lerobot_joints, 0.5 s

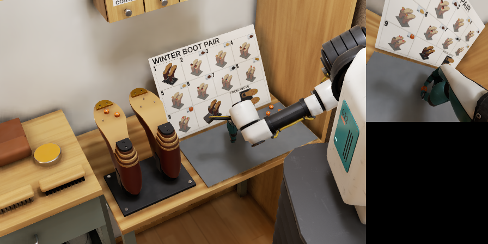R joints -33 38 98 -4 -73 111, 189 -533 797, 0 0 -100, -1 -100 0, 4, tips 15 33 124, 16 60 125, 7 44 67, -10 41 59, -22 41 54. Torso joints 459. Base. Camera 368 581 1912, -1 -73 -68, -100 6 -4
{"j1.pos": -32.9, "j2.pos": 38.2, "j3.pos": 97.9, "j4.pos": -3.7, "j5.pos": -72.7, "j6.pos": 111.4, "grip.pos": 5, "thumb_x.pos": 15.3, "thumb_y.pos": 32.6, "thumb_z.pos": 123.6, "index_x.pos": 16.2, "index_y.pos": 60.4, "index_z.pos": 124.8, "middle_x.pos": 6.7, "middle_y.pos": 43.7, "middle_z.pos": 67.0, "ring_x.pos": -10.3, "ring_y.pos": 41.3, "ring_z.pos": 59.4, "little_x.pos": -21.7, "little_y.pos": 40.7, "little_z.pos": 54.0, "t1.pos": 458.7, "forward.pos": 0.0, "left.pos": 0.0, "turn_left.pos": 0.0}

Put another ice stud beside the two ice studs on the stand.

{"j1.pos": -18.0, "j2.pos": 39.7, "j3.pos": 109.9, "j4.pos": 1.9, "j5.pos": -97.6, "j6.pos": 104.5, "grip.pos": 0, "thumb_x.pos": 15.3, "thumb_y.pos": 35.6, "thumb_z.pos": 122.6, "index_x.pos": 16.6, "index_y.pos": 56.8, "index_z.pos": 123.8, "middle_x.pos": 6.6, "middle_y.pos": 43.8, "middle_z.pos": 67.0, "ring_x.pos": -10.5, "ring_y.pos": 41.6, "ring_z.pos": 59.2, "little_x.pos": -21.3, "little_y.pos": 40.7, "little_z.pos": 54.0, "t1.pos": 458.7, "forward.pos": 0.0, "left.pos": 0.0, "turn_left.pos": 0.0}
